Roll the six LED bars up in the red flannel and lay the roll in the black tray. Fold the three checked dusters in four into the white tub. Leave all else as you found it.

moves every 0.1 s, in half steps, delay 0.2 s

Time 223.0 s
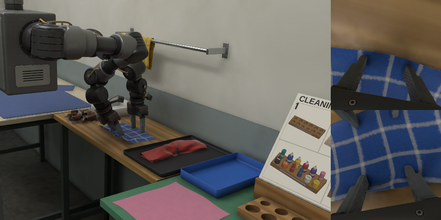C516 R452647666539586531562500422061e469545631 L473648682505600505562500422062e416549690

R502506501500500500494 L500508500500500500494
hold
hold
R502506501 L500510500500500500497
hold
L500508500
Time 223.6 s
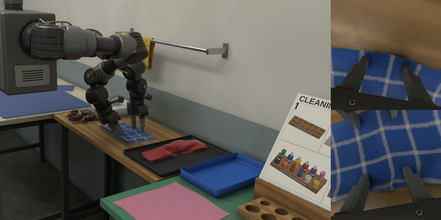C516 R452647666540586532562500422056e469545631 L473648682506600505562500422054e416549690

R502506501499500502494 L500508500500500500496
hold
R502508501497500501497 L499508502500500500497
hold
R502506501500500500496 L501510503500500500496
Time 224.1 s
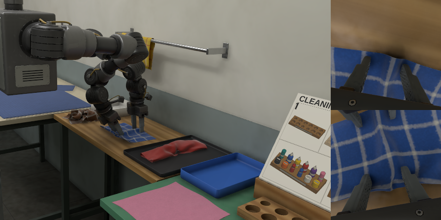C516 R452647666539586532563500422047e469545631 L473648682506600505562500422047e416549690

hold
R502506501500500500493 L500508500500500500494
R502508501
L500508500500500500497
hold
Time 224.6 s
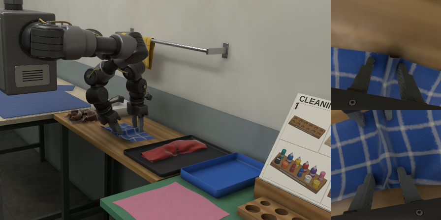C516 R452647666540586532563500422037e469545631 L473648682506600505562500422038e416549691

R502508501499502502494 L500510500499500502496
hold
R500506500499500502497
R500508500 L500508500500500500500
R502508501498500499495 L500508500500500500493
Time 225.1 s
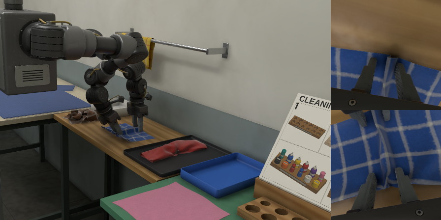C516 R452647666540586532562500422030e469545631 L473648682505600505562501422031e416550690

hold
R500508500
R500508500499500502500
R500508500499500502493 L500510500500500500494
hold
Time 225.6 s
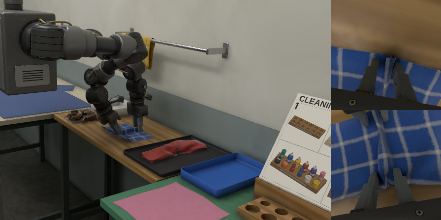C516 R452647666540586531562500422025e469546631 L473648682506600505562500422025e416549690

L499510502500500500497
hold
R502508501499500502493 L501508503500500500496
hold
R500508500499500502494 L502510501500500500494
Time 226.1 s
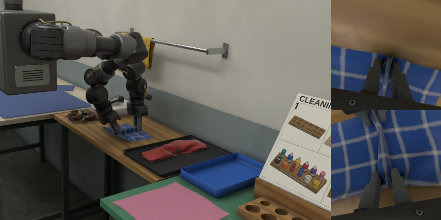C516 R452647666540586531562500422014e469546631 L473648682506600505562500422014e416549690

hold
R500508500499500502495 L500508500
R500508500499500502495
L500510500500500500495
hold
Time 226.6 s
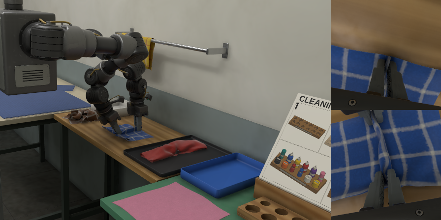C516 R453647666540586532562500422008e469545631 L473648682506600505562500422007e416549690

hold
L499508502
hold
L499510502
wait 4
R500502500 L499502502
R500496500 L499494502
R500484500 L500482500499500502500
R500472500 L500468500
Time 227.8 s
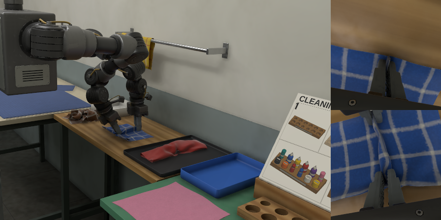C516 R453647666539586532562500422008e469545631 L473648682506600505562500422003e416549691

R498464499 L499460497
R498464499498500499500 L498460499
R498462499 L498460499
R498462499 L497460501
R497458497499498502500 L497456501497498501500
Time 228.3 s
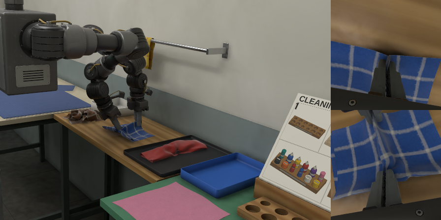C516 R452640666539587531562500422003e470539631 L473640682505600505562501422003e416543693

R497456497499494502500 L496454499497494501500
R496452494497490501500 L492450499499490502500
R492450493498488499500 L489448501499488502500
R492448493500488500500 L485448501499488502500
R492450491499488502500e504450489 L483450501497488501500
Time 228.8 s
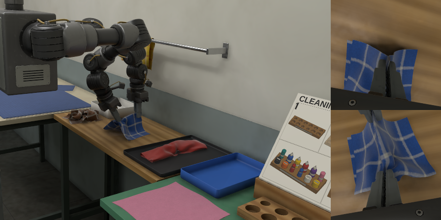C516 R452629665537587532566500425003e471529629 L472629682504600504566500425003e415535697

R494456492497488501500e507454485 L483456501497486501500
R496460494497484501500 L485460501497484501500
R499466496496478499500 L484466503498478499500
R503470497496470499500 L484470505496472499500e486476525
R503472497496466499500 L482472505494466498500e482470528
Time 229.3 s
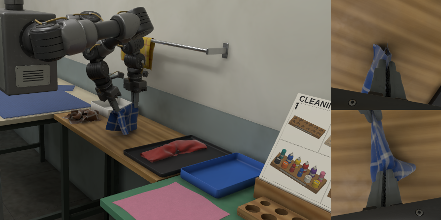C516 R450618664533588535574499433003e474519625 L468618682503600503574500433003e412528702

R503474497496466499500 L479472506492466498500e479472533
R503474497497466497500 L477474505492466498500e478482535
R504476495495466496500 L477476507492466498500e476482536
R504478495495466496500 L476478509494466500500e477478531
R506482496494466498500 L476482509494466500500e477484531
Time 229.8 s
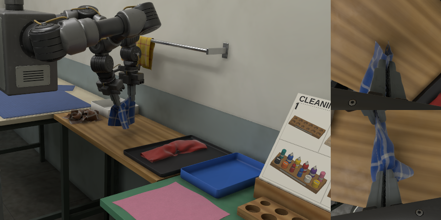C516 R451611663524588540589496456003e482515615 L463611684505600500589495455003e407522710

R506486494496466499500 L474484510494466498500e473492538
R506488494496466499500 L474488510494466498500e473498538
R506492496497472497500 L478492510494472498500
R503494497496480499500 L485496506496480499500
L492498504
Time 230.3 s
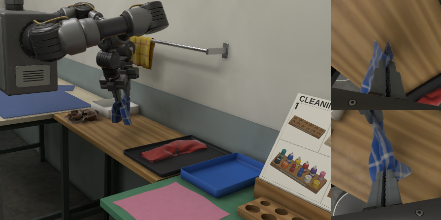C516 R452607661515590542598492482003e488514605 L457607686507600497598492482003e401520718

R501500498
hold
hold
hold
hold
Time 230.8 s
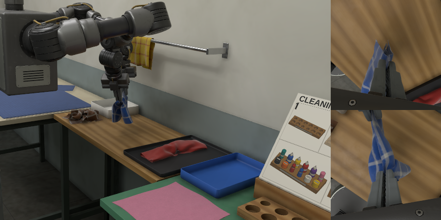C516 R453607661512590542599492489003e489515603 L456607687508600496599492488003e400520719

hold
hold
hold
B500500503
B500500514
B500500531
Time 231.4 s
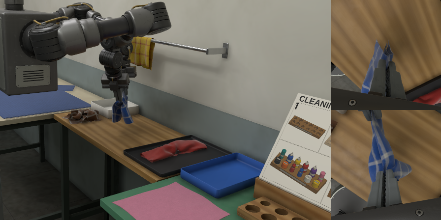C516 R453607661512590542599492489003e489515603 L456607687508600496599492488003e400520719

R497500503 L497500503498498499500 B500500549
L494500506 B500500560
B500500566
R497498501 B500500563
B500500556
